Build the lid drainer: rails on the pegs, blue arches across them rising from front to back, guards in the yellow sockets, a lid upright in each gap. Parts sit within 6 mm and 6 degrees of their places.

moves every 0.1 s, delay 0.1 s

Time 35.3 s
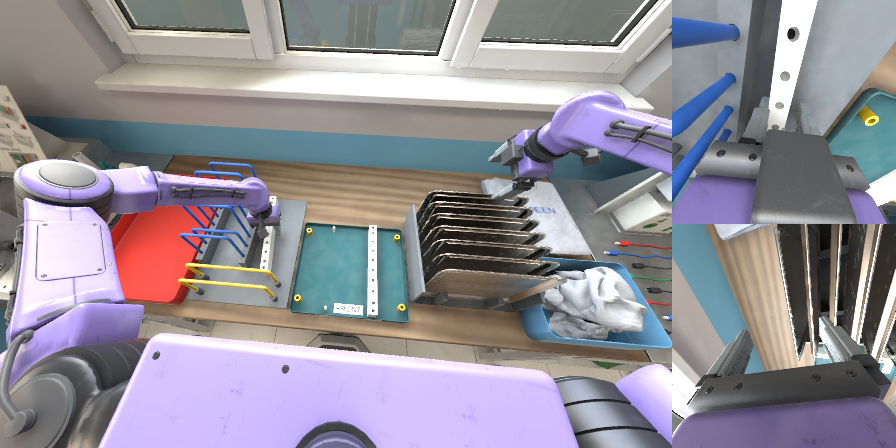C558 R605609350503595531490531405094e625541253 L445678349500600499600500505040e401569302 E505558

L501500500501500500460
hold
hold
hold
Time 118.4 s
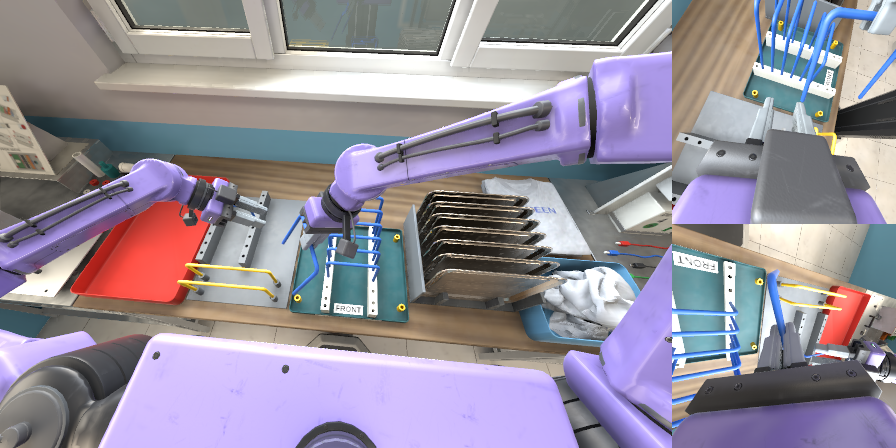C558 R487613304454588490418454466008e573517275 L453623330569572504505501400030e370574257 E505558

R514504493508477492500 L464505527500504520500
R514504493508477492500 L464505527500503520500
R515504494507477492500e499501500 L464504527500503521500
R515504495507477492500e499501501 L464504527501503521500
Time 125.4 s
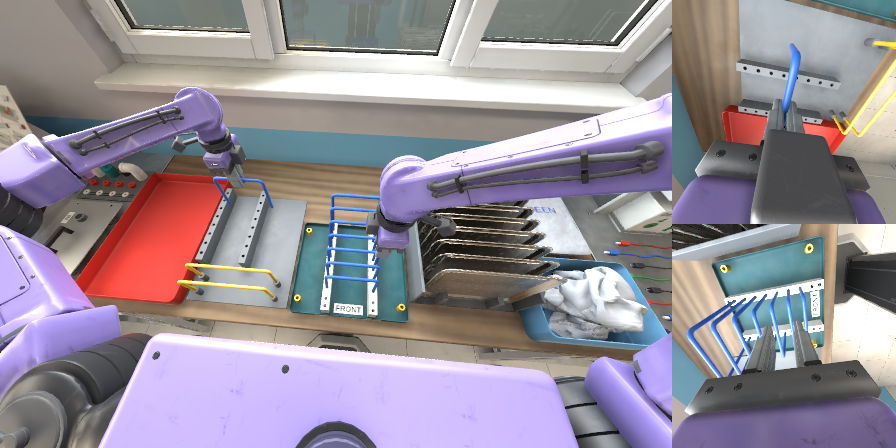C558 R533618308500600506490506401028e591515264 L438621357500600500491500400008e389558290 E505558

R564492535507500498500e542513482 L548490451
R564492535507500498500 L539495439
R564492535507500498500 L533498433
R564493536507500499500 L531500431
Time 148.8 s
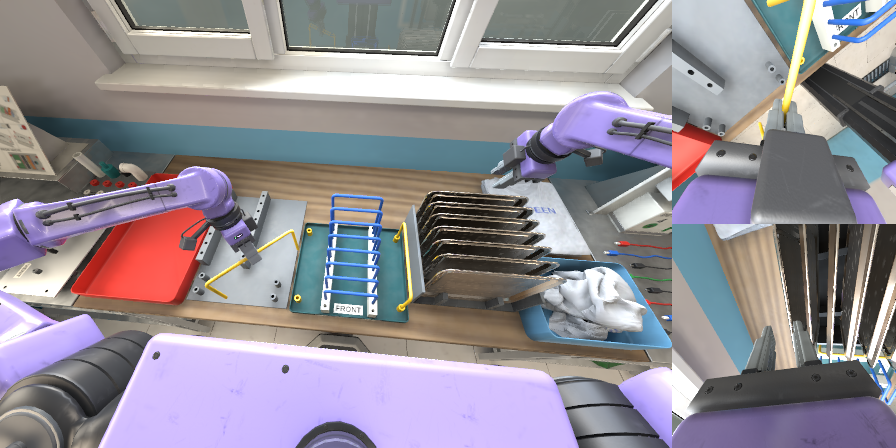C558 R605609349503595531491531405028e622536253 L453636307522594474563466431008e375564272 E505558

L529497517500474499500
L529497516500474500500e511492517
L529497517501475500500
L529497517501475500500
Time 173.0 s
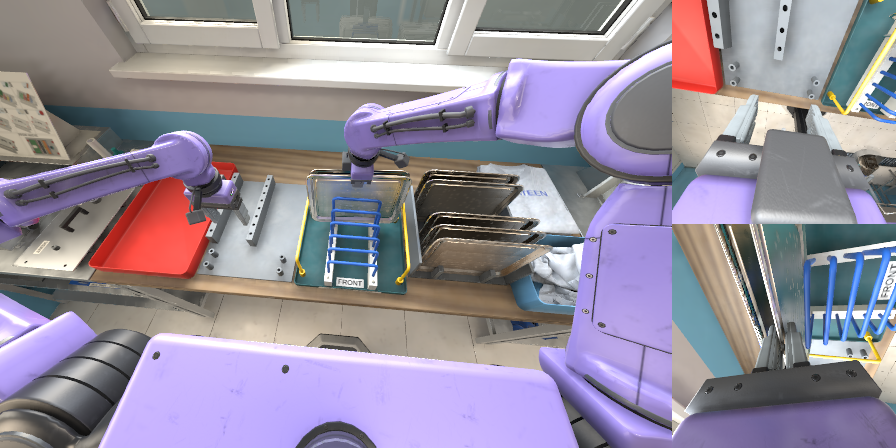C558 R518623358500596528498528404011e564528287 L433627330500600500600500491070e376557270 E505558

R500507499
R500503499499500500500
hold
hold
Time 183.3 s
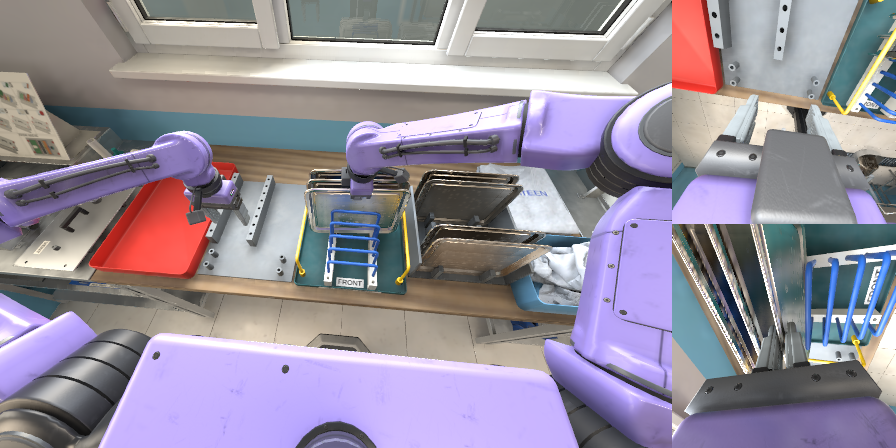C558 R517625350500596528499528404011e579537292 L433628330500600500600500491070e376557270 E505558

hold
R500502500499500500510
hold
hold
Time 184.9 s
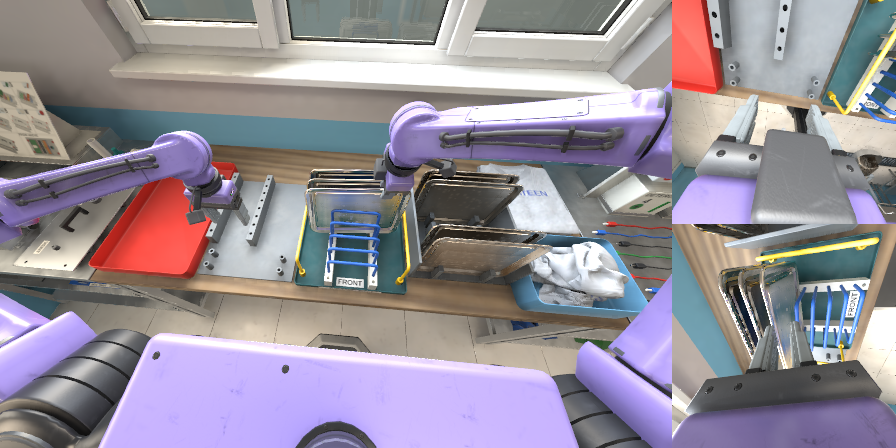C558 R539611339500596528497528404021e602530275 L433627330501600500600499491070e376557270 E505558

R573500477500502499500e557519452
R573500477501502499500e554525449
R573501477501502499500e552533445
R573501478501502499500e549541443
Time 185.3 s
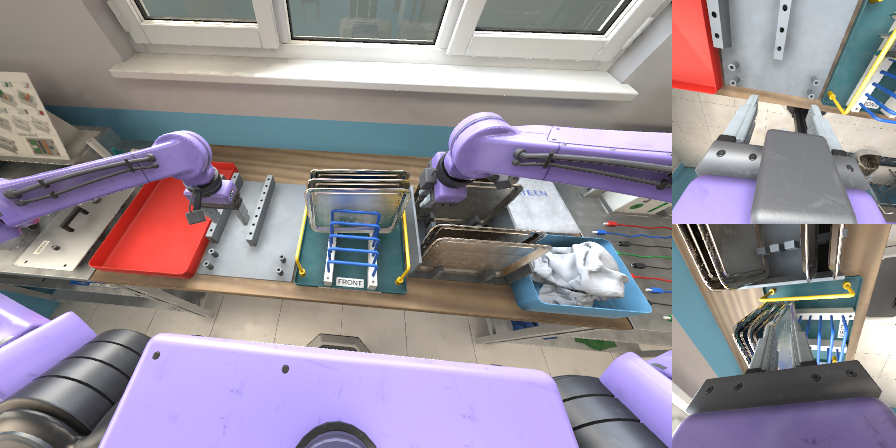C558 R562610332501596530495530405021e620537259 L433627330501600500600499491070e376557270 E505558

R573501477500502499500e544552443
R572501477500502499500e539569445
R571502478500502500500e532581445
R568503479500502499507
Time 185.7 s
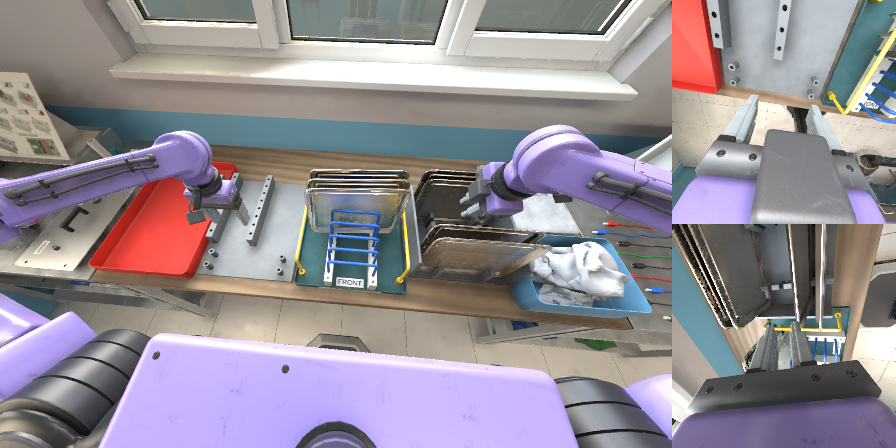C558 R585610325501595531494531405021e634557241 L433627330501600500600499491070e376557270 E505558

R559509483500502499500
R546515487500502499500
R531524493
R519529498
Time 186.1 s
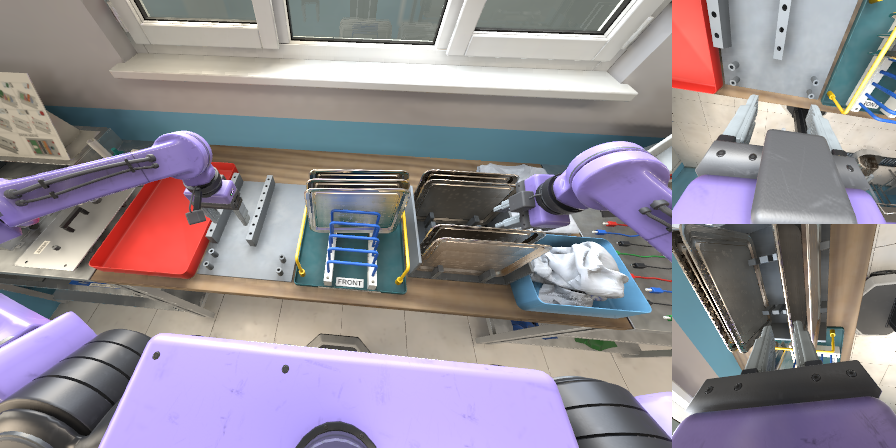C558 R601614320501595531492531405028e636577229 L433627330500600500600500491070e376557270 E505558

R510532502
R504530503
R502522502
hold
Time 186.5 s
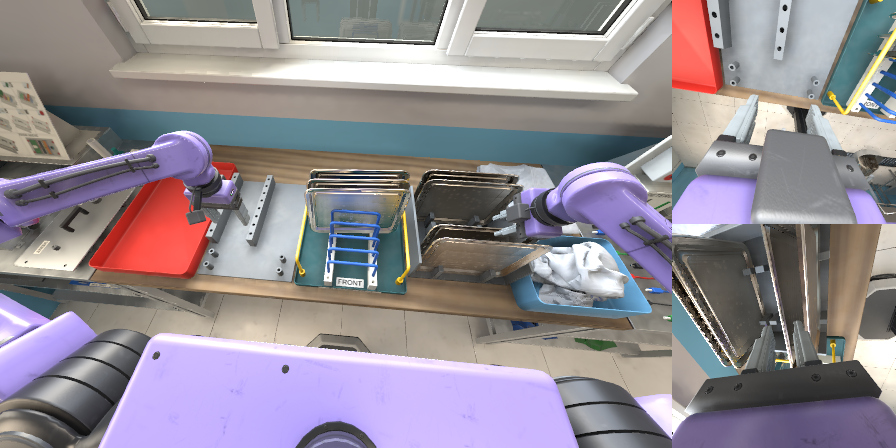C558 R603623321502595531492531405028e636580228 L433627330500600500600500491070e376557270 E505558

hold
hold
hold
R500511504
R500522508
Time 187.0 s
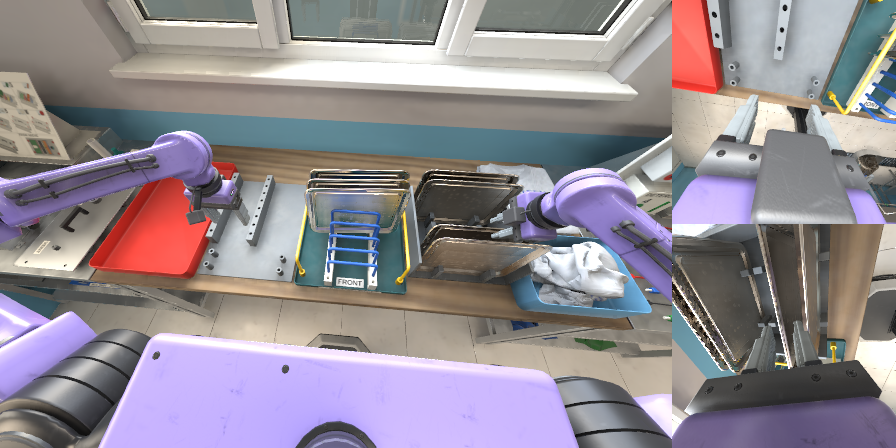C558 R603624321502595531492531405028e636581228 L433627330500600500600500491070e376557270 E505558

R500530511
R500531511500500500492
R500523508
R500514504
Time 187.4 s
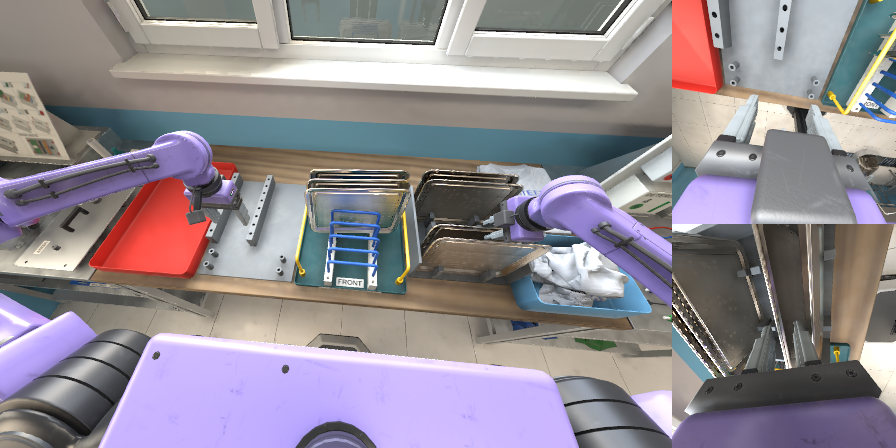C558 R603633324502595530492530405020e636575231 L433627330500600500600500491070e376557270 E505558

R500506501
hold
hold
R500500500500500500480
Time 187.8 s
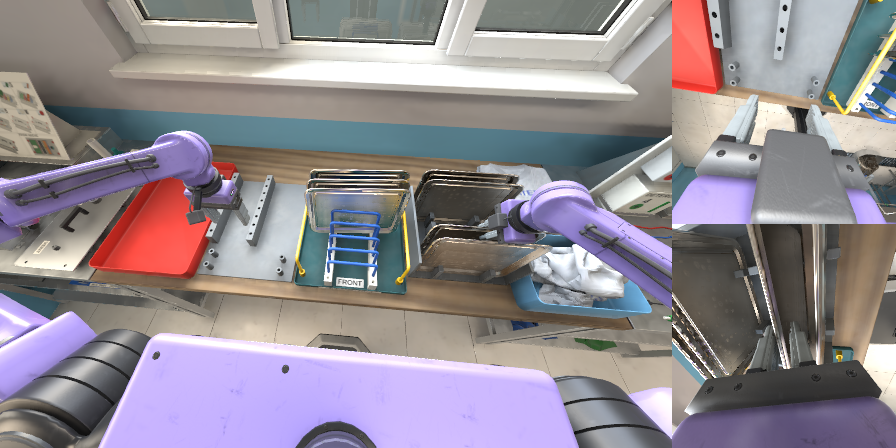C558 R603636325502595531492531405020e636575232 L433627330500600500600500491070e376557270 E505558

hold
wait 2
R500499500
R500490500
R500478500
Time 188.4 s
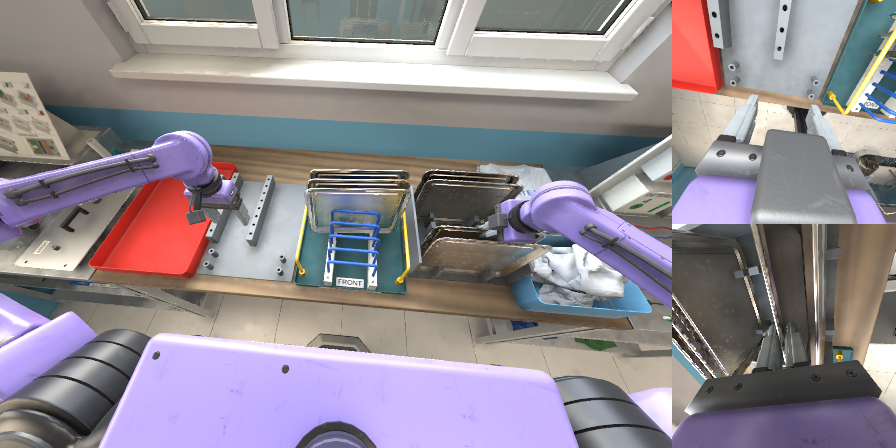C558 R603636325502595531492531405011e636575232 L433627330500600500600500491070e376557270 E505558

R500462500
R499450500
R499442500
R500438500
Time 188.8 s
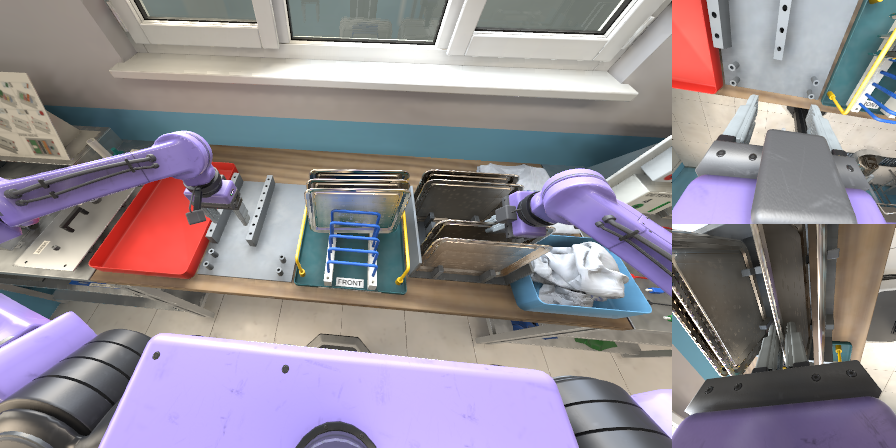C558 R603624325502595530492531405011e636574231 L433627330500600500600500491070e376557270 E505558

R500438500
R500440500
R500449500
R500460500e499487506
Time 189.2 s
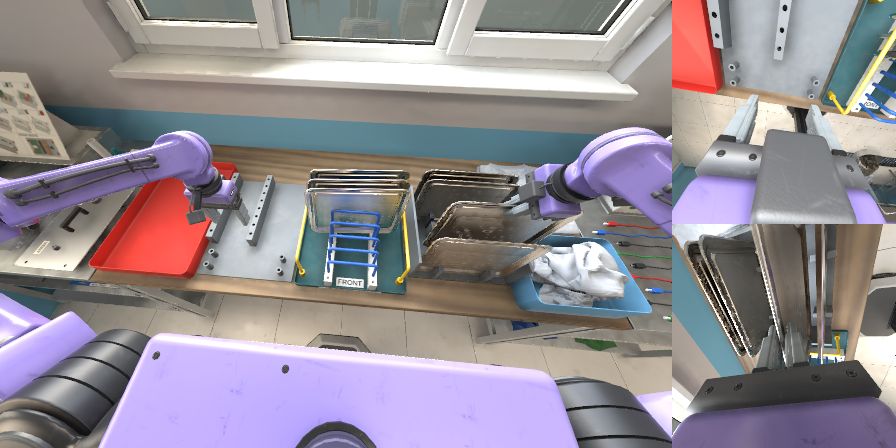C558 R603605325502595530492530405011e636568233 L433627330500600500600500491070e376557270 E505558

R500476500
hold
hold
hold
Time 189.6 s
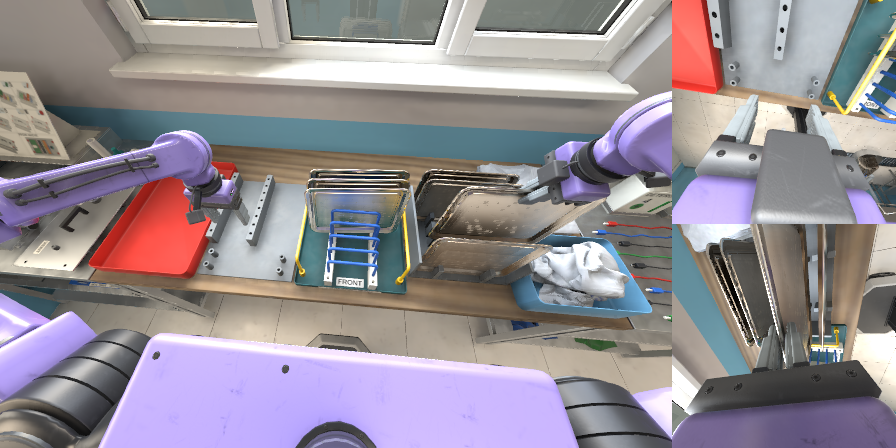C558 R603597325502595530492531405011e636566234 L433627330500600500600500491070e376557270 E505558

hold
R490499506
R479499513
R464499521
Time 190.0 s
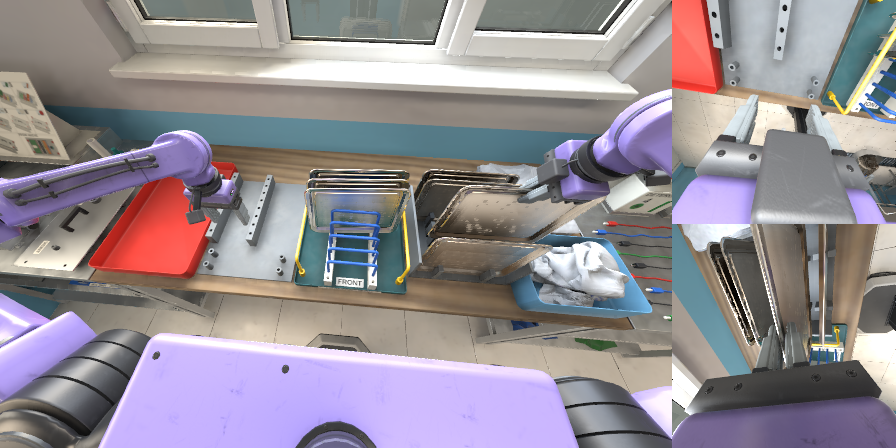C558 R601597327502595531492531405011e635563236 L433627330500600500600500491070e376557270 E505558

R451499525
R439500522
R432500516
R428500510e473460540
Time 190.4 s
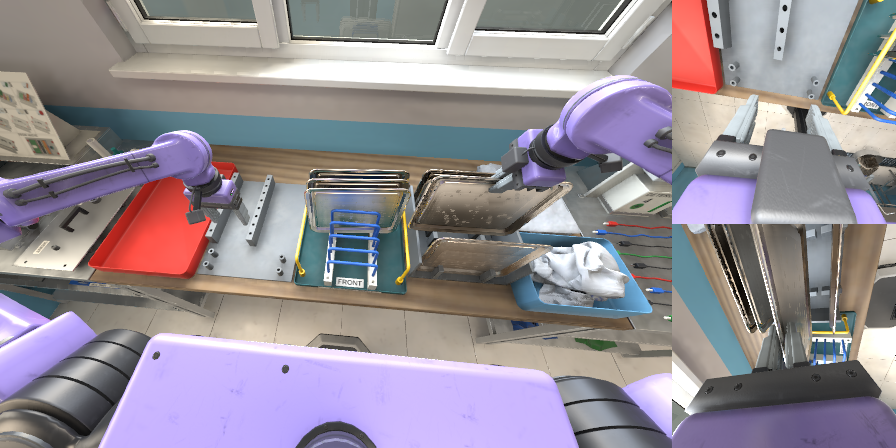C558 R585597334503595530491530405011e630549247 L433627330500600500600500491070e376557270 E505558

R427500506e469463540
R427500505e465466541
R427500505e460467540
R427500506e456470540
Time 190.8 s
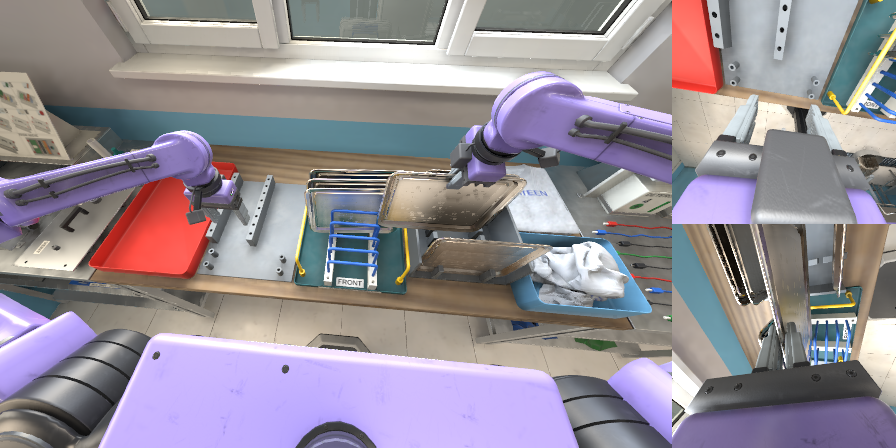C558 R562597336503595531491531405011e619537260 L433627330500600500600500491070e376557270 E505558

R426500506e452473539
R426500505e449476537
R427500505e446480535
R429500505e445484532
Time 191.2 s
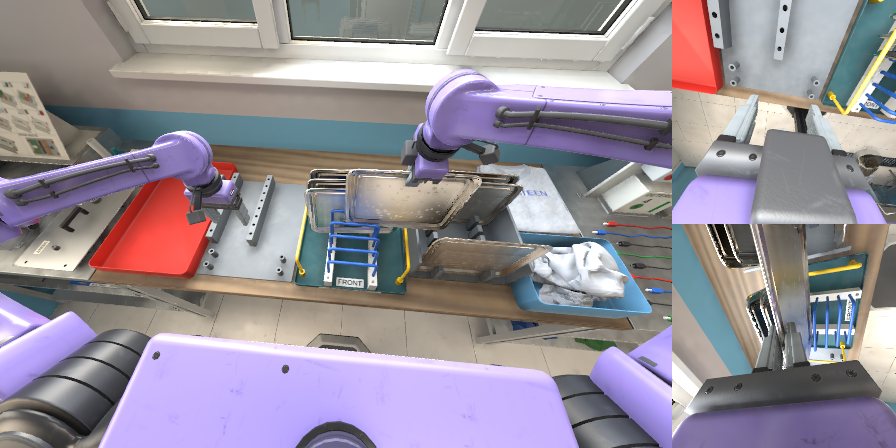C558 R539598338503595530491531405011e604529272 L433628330500600500600500491070e376557270 E505558

R432501505e445488528
R442507504e453494524
R455516503
R473527502500499501500
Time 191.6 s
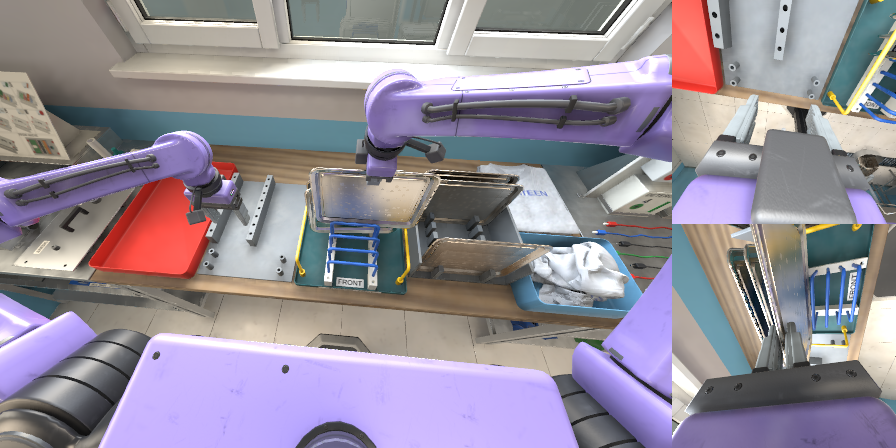C558 R520600340503595530492531405011e588526280 L433628330500600500600500491070e376557270 E505558

R487537502499498501500
R496543502499498500500
R499543501499497500500e496518516
R500539501499496500500
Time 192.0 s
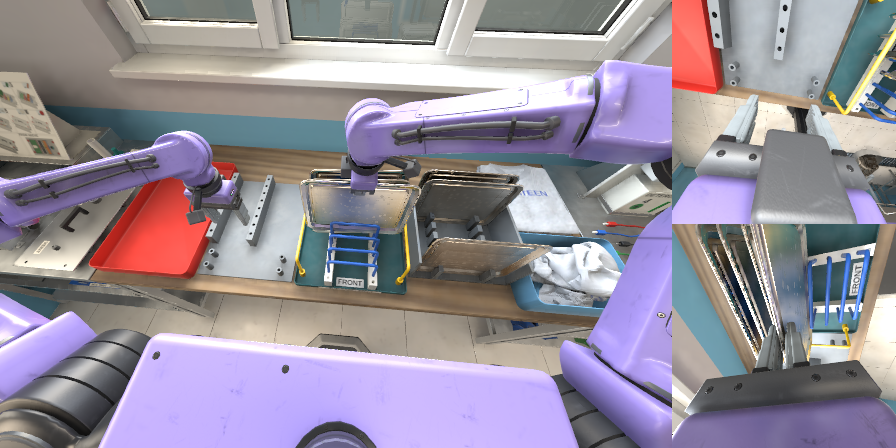C558 R517612341502595530493530405011e584530286 L433627330500600500600500491070e376557270 E505558

R499535501498496500500
R500529501498496500500
R500524501498496500500
R501517501
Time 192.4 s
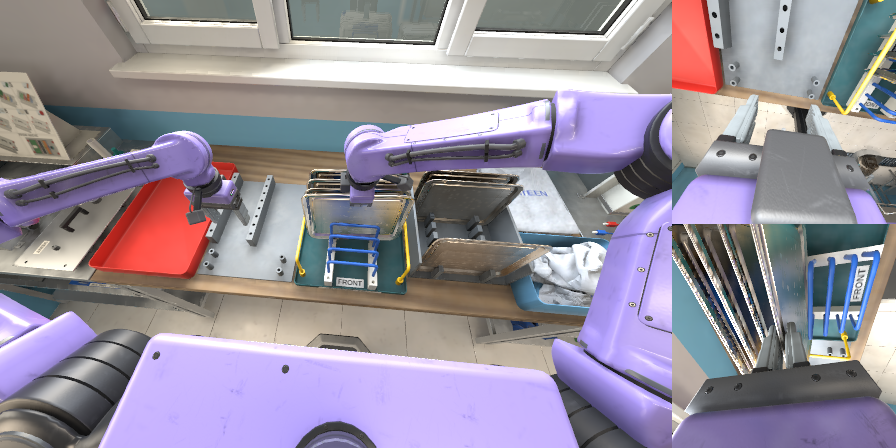C558 R517622341500596528498528404011e584535289 L433628330500600500600500491070e376557270 E505558

R500512500
R500506500
hold
hold
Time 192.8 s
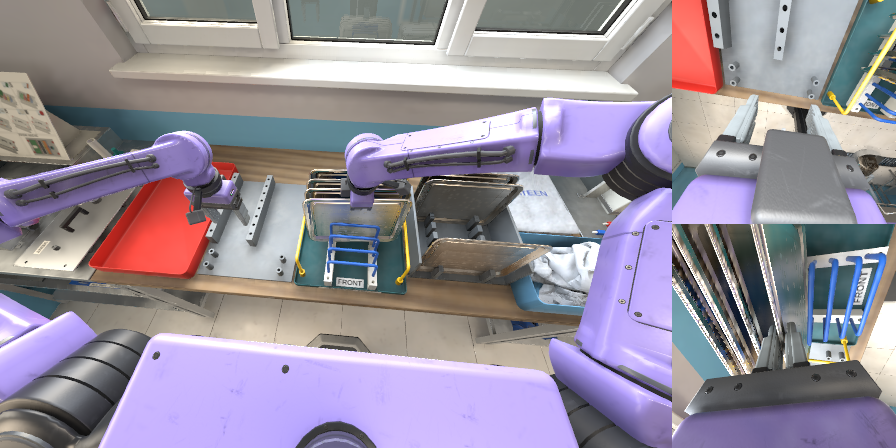C558 R517625342500596528499528404011e583537290 L433628330500600500600500491070e376557270 E505558

hold
R500502499500500500510
hold
hold
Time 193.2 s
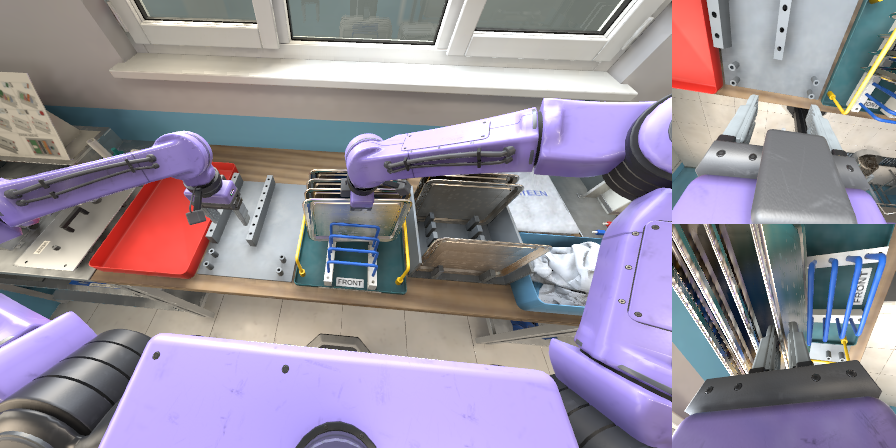C558 R517626341500596528499528404021e583537290 L433628330500600500600500491070e376557270 E505558

R500500500
R500498499
R500488497
R501476493e507491492
R505464489e513486485
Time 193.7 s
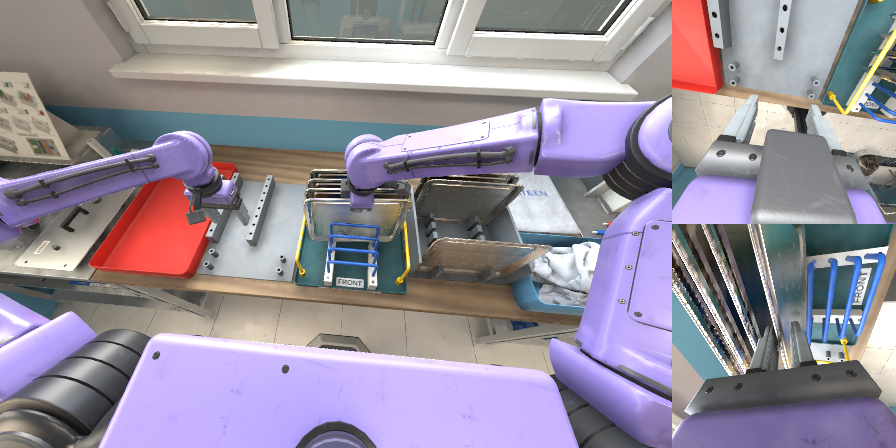C558 R517624341500596528499528404021e584535289 L433628330500600500600500491070e376557270 E505558

R512459484e520483480
R527466481e530485474
R542477479500501500500e541491470
R557489479e552499465
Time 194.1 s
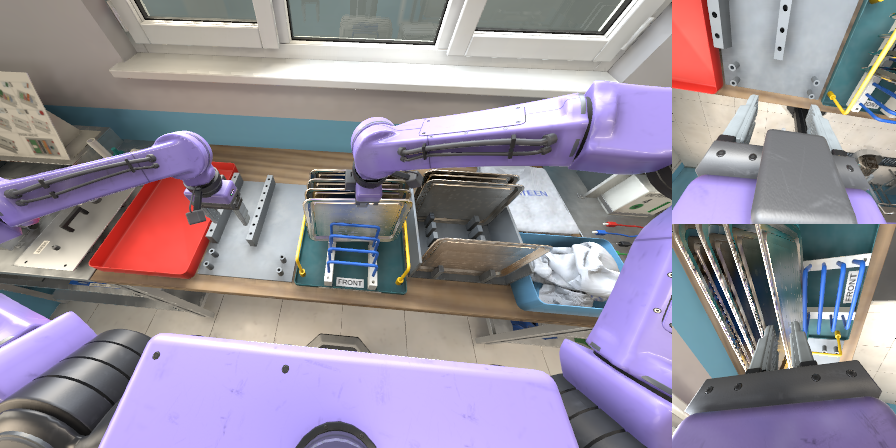C558 R521613336500596528499528404021e593531282 L433628330501600500600499491070e376557270 E505558

R567495478500502500500e558506460
R572499478e561513455
R573500477501502499500e560520450
R572501476501502499500e558528446
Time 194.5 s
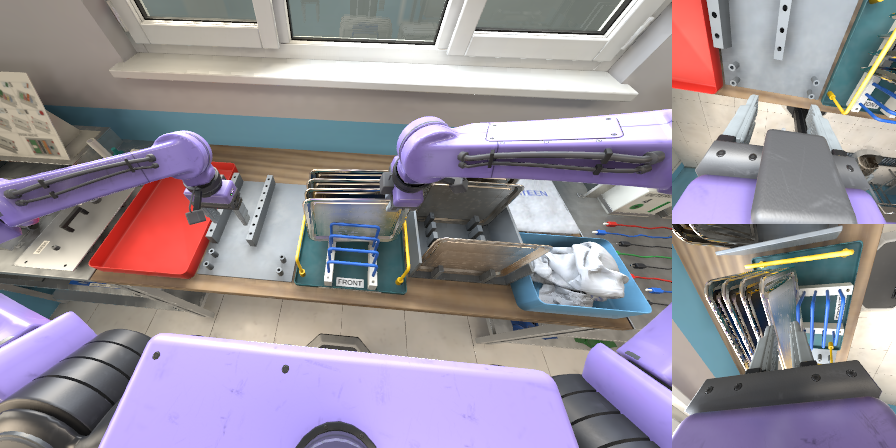C558 R541611329500596529497529404021e612534268 L433628330501600500600499491070e376557270 E505558

R572501476501502499500e555536442
R572500476500503499500e552546438
R573501476
R573501476500502499500
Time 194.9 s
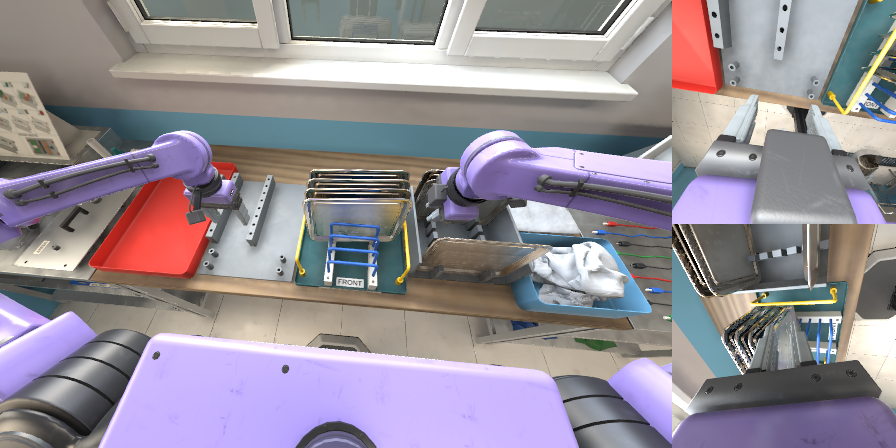C558 R564610322501595530495530405021e629547249 L433627330501600500600499491070e376557270 E505558

R572502476500502499500
R570502476e517594443
R566503477500502499507e504590451
R557508481500502499500e495573460
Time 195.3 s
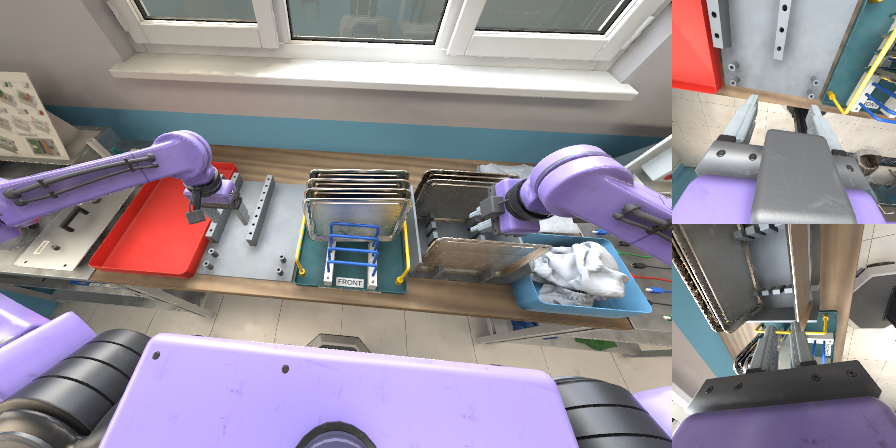C558 R587610315501595531493531405023e636576230 L433627330501600500600499491070e376557270 E505558

R546515486
R531523493
R519530498
R510532501
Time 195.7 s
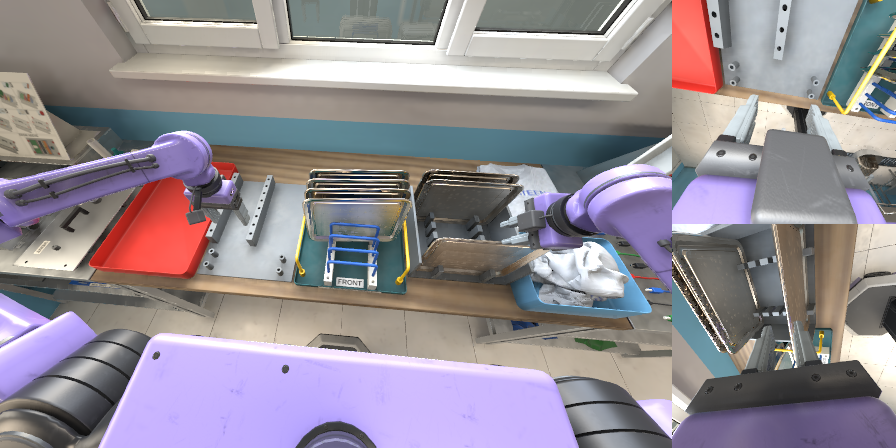C558 R600615311501595531492531405028e634590221 L433627330500600500600500491070e376557270 E505558

R505530503
R502521502
R500512501
hold
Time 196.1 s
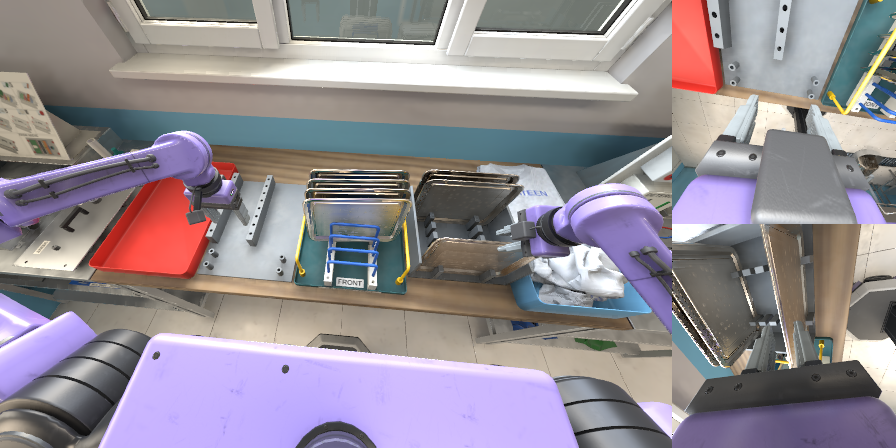C558 R602624311502595531492531405028e633593220 L433627330500600500600500491070e376557270 E505558

hold
hold
R501511504
R501522507e499503503
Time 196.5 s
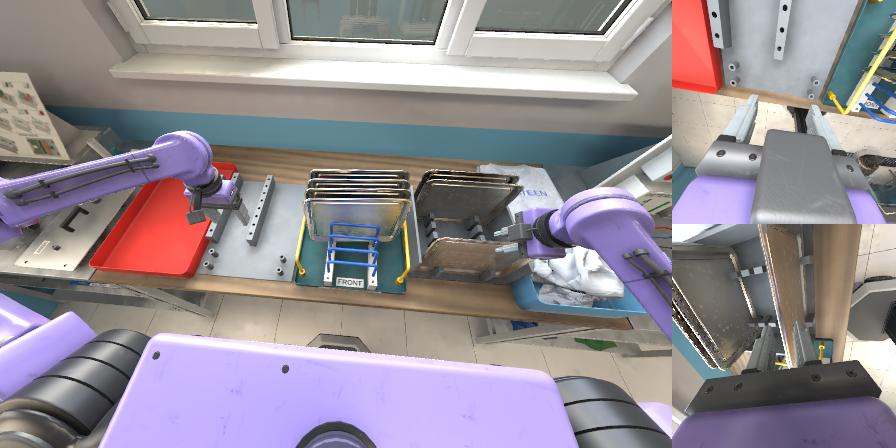C558 R602625311502595531492531405028e633593220 L433627330500600500600500491070e376557270 E505558

R501530510e500503503
R501531510500500500492e500502504
R501523508
R501514504
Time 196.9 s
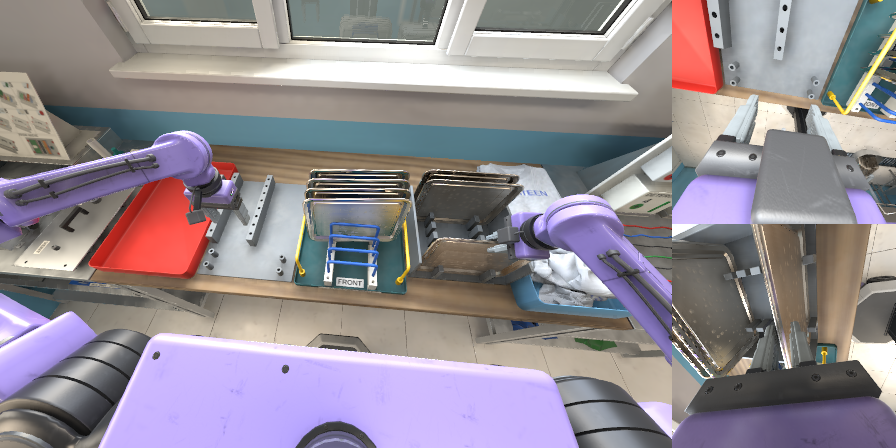C558 R602634314502595530492530405020e633593221 L433627330500600500600500491070e376557270 E505558

R500506502
hold
R500501500
R500500500500500500480
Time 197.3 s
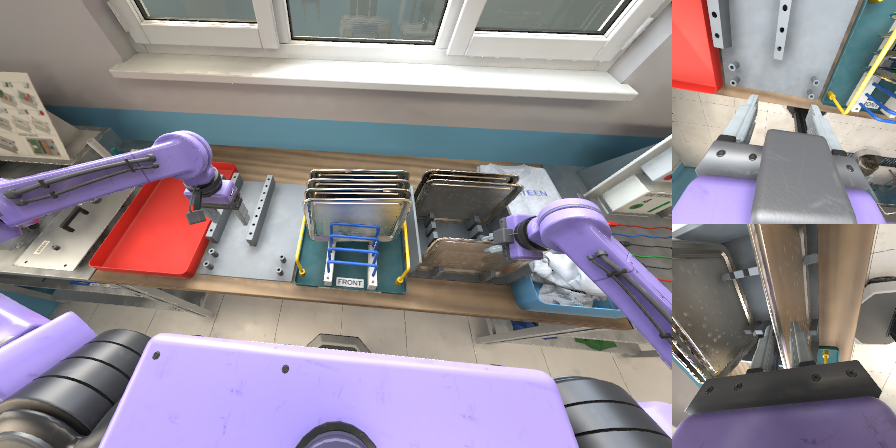C558 R603636315502595531492531405015e633593221 L433627330500600500600500491070e376557270 E505558

hold
R500500500
hold
R500498500500500500500
R500490500
R500478500
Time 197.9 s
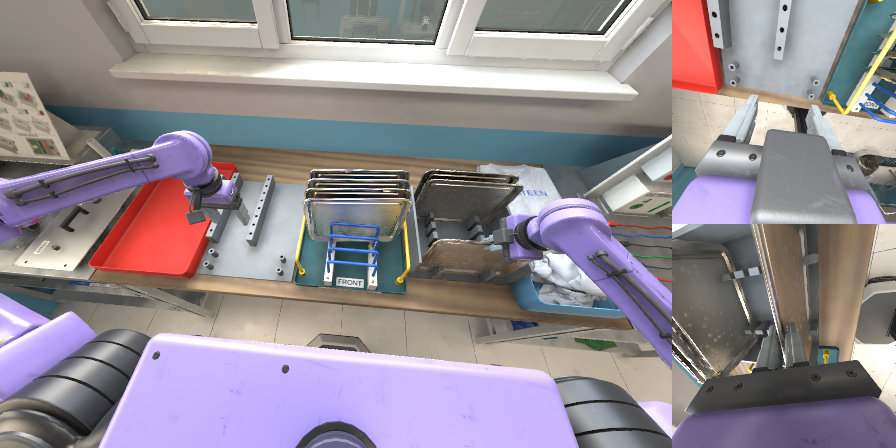C558 R602635315502595531492531405011e633593221 L433627330500600500600500491070e376557270 E505558

R500463500
R500450500
R500442500
R499438500
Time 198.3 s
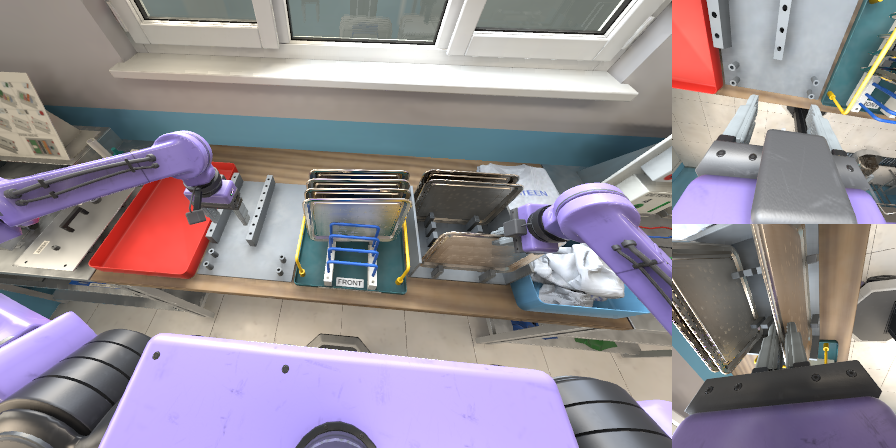C558 R603622315502595530492530405011e634588223 L433627330500600500600500491070e376557270 E505558

R499438500
R499441499
R499449500
R500460500
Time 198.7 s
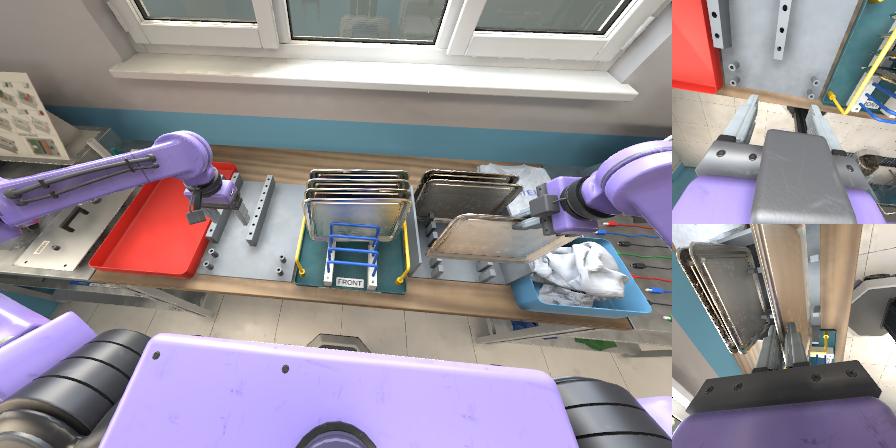C558 R602603315502595530492530405011e636580227 L433627330500600500600500491070e376557270 E505558

R500475500
hold
hold
hold
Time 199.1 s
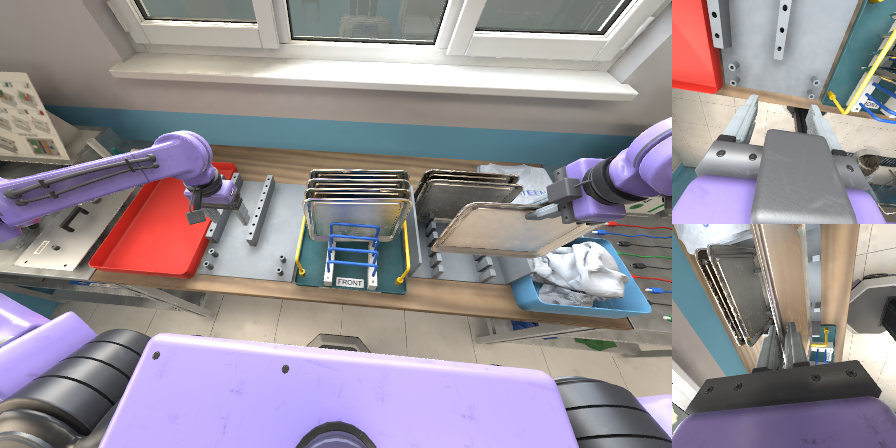C558 R603597315502595530492531405011e636576229 L433627330500600500600500491070e376557270 E505558

hold
R491499507
R481499515
R465500524
R453500529e493447535
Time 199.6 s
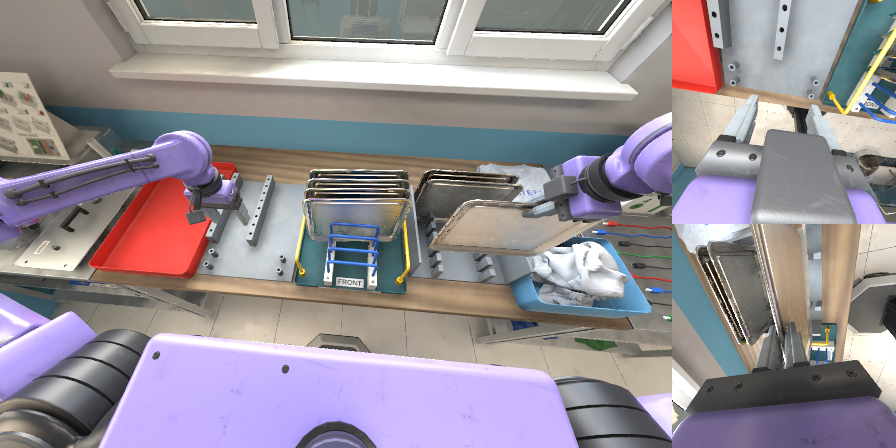C558 R599597318502595530492530405011e636569232 L433627330500600500600500491070e376557270 E505558

R441500526e488446541
R433500519
R428500512
R427500508
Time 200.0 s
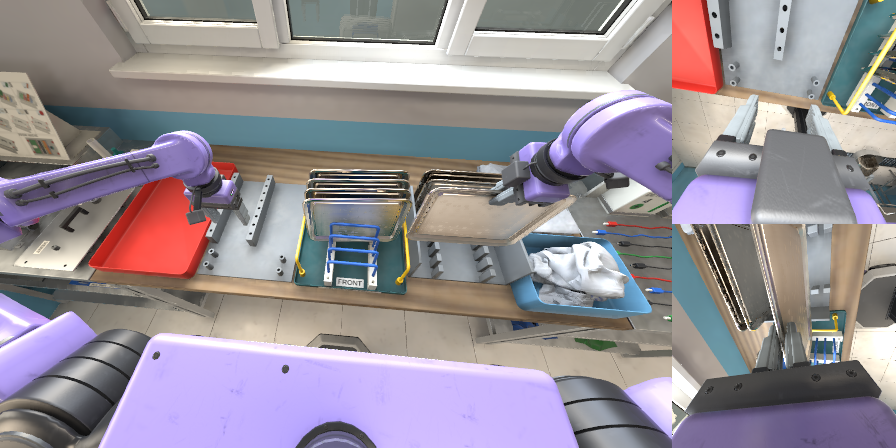C558 R582597325503595530491530405011e632552245 L433627330500600500600500491070e376557270 E505558

R426500506
R426500505e462459545
R426500505e458463545
R427500505e453468544
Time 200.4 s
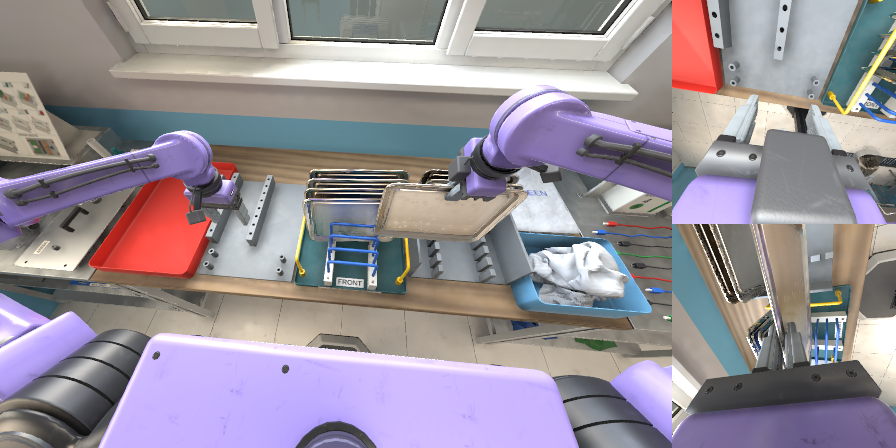C558 R559597328503595531492531405011e620538260 L433627330500600500600500491070e376557270 E505558

R427500506e449470542
R427500505e445474539
R428500505e443478536
R431501505e443484532
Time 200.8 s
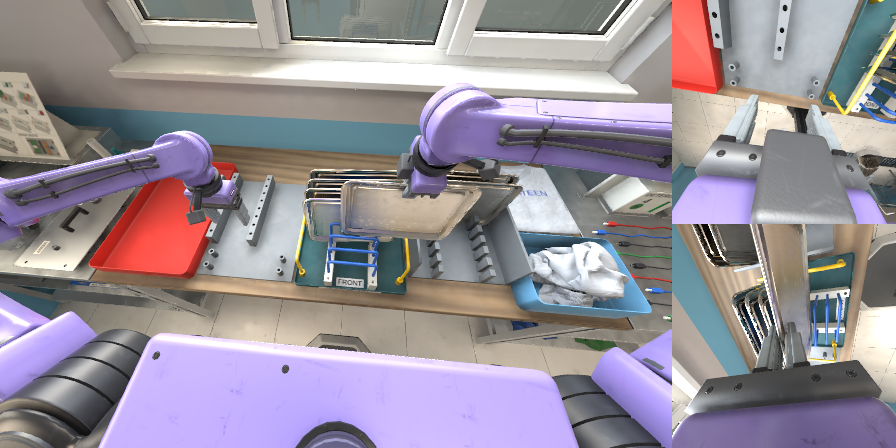C558 R534598330503595530492530405011e603529273 L433628330500600500600500491070e376557270 E505558

R441507504
R454515503500499501500
R472527502
R486537502500498501500
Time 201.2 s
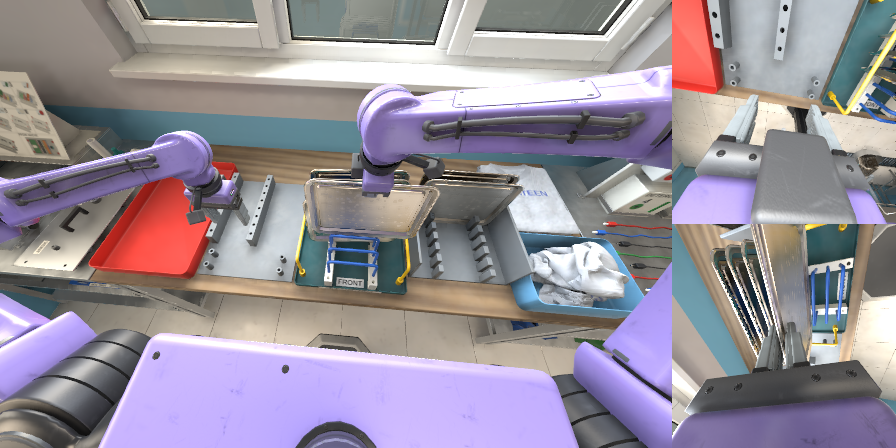C558 R518600331503595530492530405011e590527280 L433627330500600500600500491070e376557270 E505558

R496543502499498501500e493517518
R499543502499497500500e497519517
R500540502498497500500
R499535502499496500500
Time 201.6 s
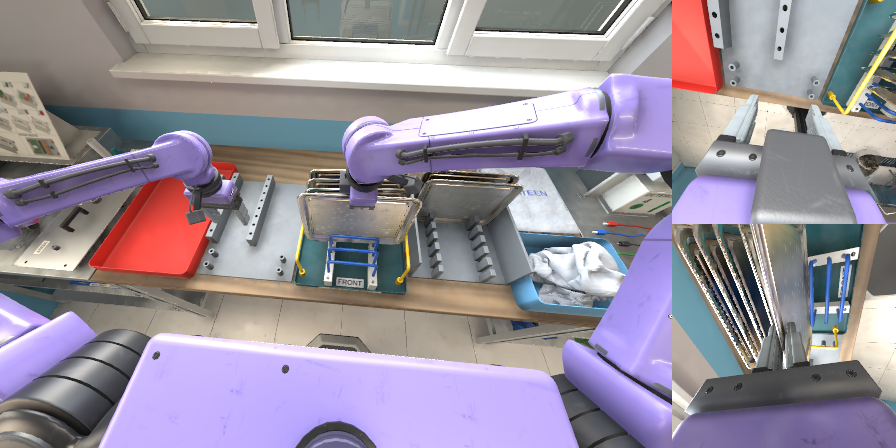C558 R516614332501595530494530405011e587532286 L433627330500600500600500491070e376557270 E505558

R499529501499496500500
R500524501499496500500
R500517500499497500500
R501512500
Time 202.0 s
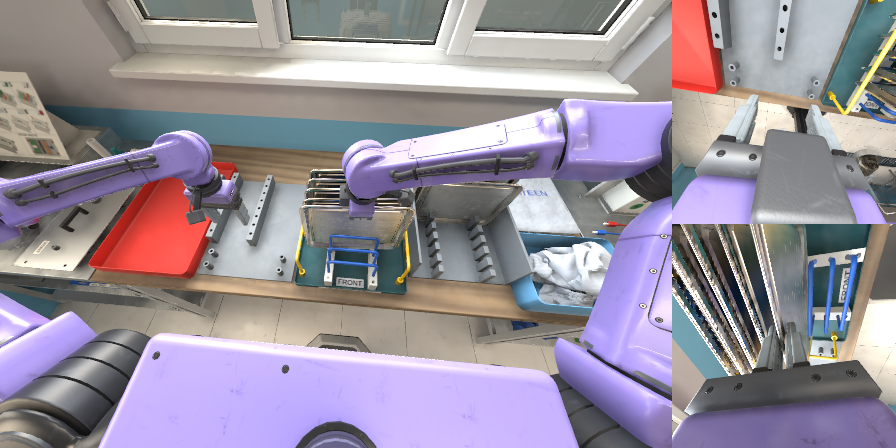C558 R516623333500596528498528404011e587536289 L433627330500600500600500491070e376557270 E505558

hold
R500503500
hold
hold
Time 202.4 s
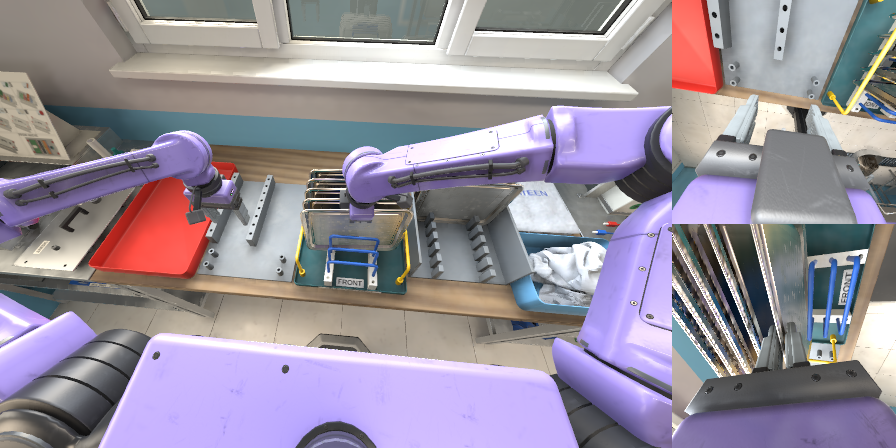C558 R516625333500596528499528404011e587537289 L433627330500600500600500491070e376557270 E505558

hold
R500501500500500500510
hold
hold
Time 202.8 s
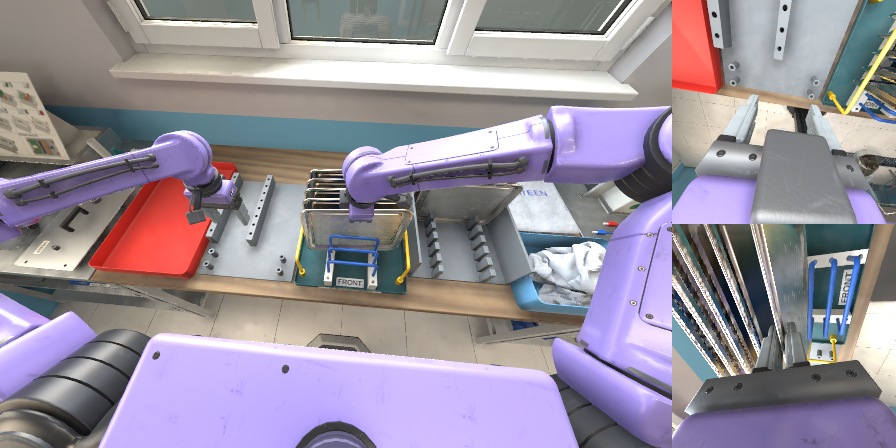C558 R516625333500596528499528404021e586537290 L433627330500600500600500491070e376557270 E505558

hold
R501494498
R501483495e506495495
R503471492
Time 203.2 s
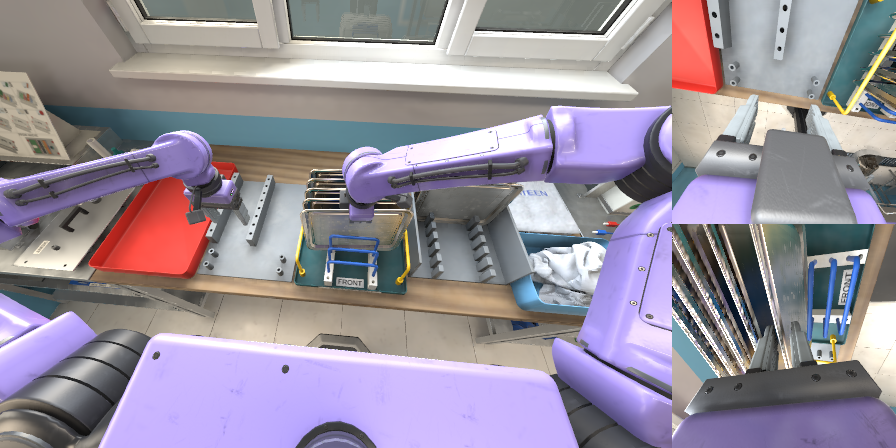C558 R516624333500596528499528404021e587536289 L433627330500600500600500491070e376557270 E505558

R506462490
R515462494
R529471501
R544482510500501500500e537504480
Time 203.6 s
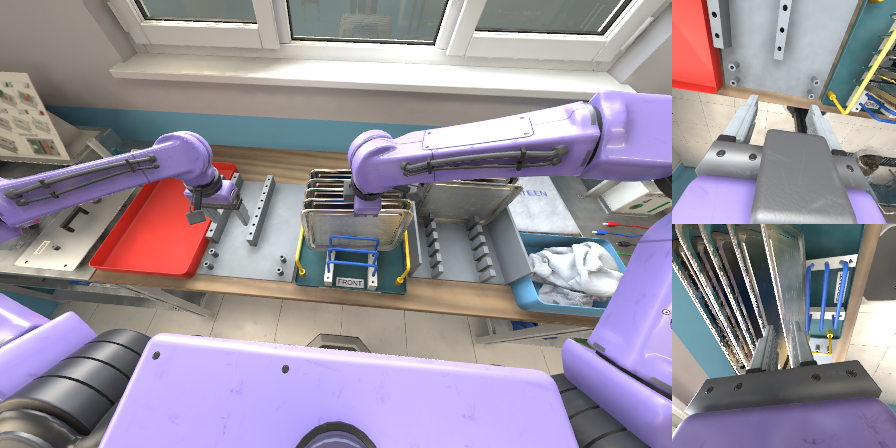C558 R520613331500596529499529404021e593532284 L433628330501600500600499491070e376557270 E505558

R557492517e544513480
R566497522500502500500e546518478
R569500523e544520477
R570500523501502499500e541521476
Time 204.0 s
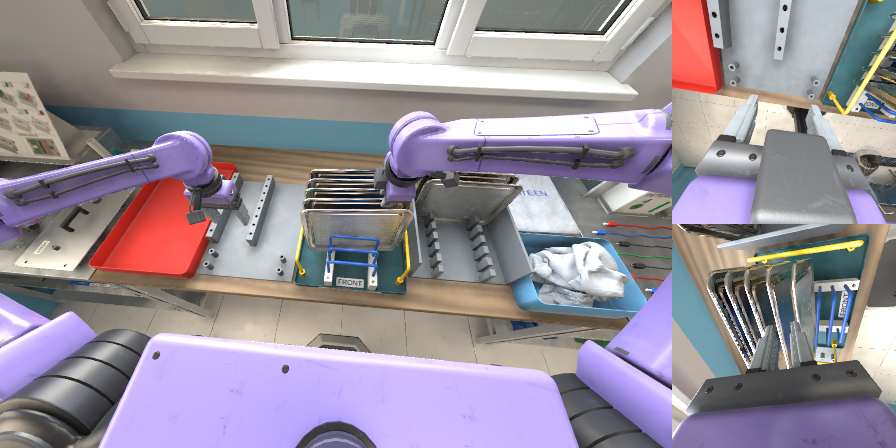C558 R539611336500596529498529404021e607537276 L433627330500600500600499491070e376557270 E505558

R569500523e537522476
R569500523501502499500e533522476
R570500523e529522477
R570500523500502500500e525521479
